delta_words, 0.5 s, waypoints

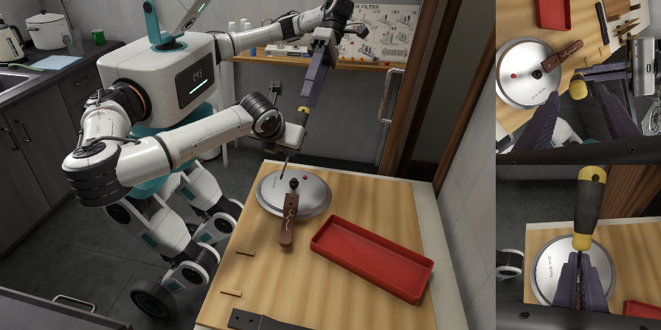R 98 486 724, 33 74 59, 87 0 -50, 5. L 153 381 816, -35 72 -60, -36 -70 -62, 56. Base. Camera 686, -2 59 81, 100 3 0

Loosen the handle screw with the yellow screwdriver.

R right 0 tipaway 0 close 5 L left 26 down 54 near 44 tipaway 0 close 3 B500500500
